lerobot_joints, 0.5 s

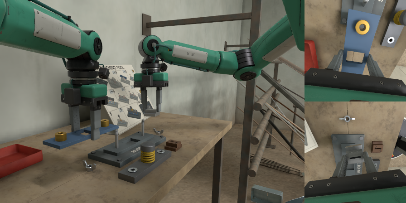R joints 53 20 -62 90 -121 102 -54, 580 -63 120, -7 2 -100, -92 -39 5, 40. L joints 63 46 -82 106 68 -84 -18, 539 220 104, 1 0 -100, -98 -21 -1, 58. Torso joints 753. Base. Camera 41 507 274, 68 -72 -16, -73 -69 1
{"right_j1.pos": 53.1, "right_j2.pos": 19.9, "right_j3.pos": -62.3, "right_j4.pos": 90.0, "right_j5.pos": -121.2, "right_j6.pos": 101.8, "right_j7.pos": -54.1, "right_grip.pos": 36, "left_j1.pos": 62.6, "left_j2.pos": 46.2, "left_j3.pos": -81.9, "left_j4.pos": 105.9, "left_j5.pos": 68.0, "left_j6.pos": -83.7, "left_j7.pos": -18.2, "left_grip.pos": 52, "t1.pos": 753.3, "forward.pos": 0.0, "left.pos": 0.0, "turn_left.pos": 0.0}

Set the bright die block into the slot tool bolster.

{"right_j1.pos": 52.9, "right_j2.pos": 8.1, "right_j3.pos": -65.2, "right_j4.pos": 79.5, "right_j5.pos": -124.7, "right_j6.pos": 98.2, "right_j7.pos": -41.9, "right_grip.pos": 27, "left_j1.pos": 62.8, "left_j2.pos": 46.2, "left_j3.pos": -81.8, "left_j4.pos": 106.1, "left_j5.pos": 68.1, "left_j6.pos": -83.9, "left_j7.pos": -18.0, "left_grip.pos": 43, "t1.pos": 753.5, "forward.pos": 0.1, "left.pos": 0.0, "turn_left.pos": 0.0}
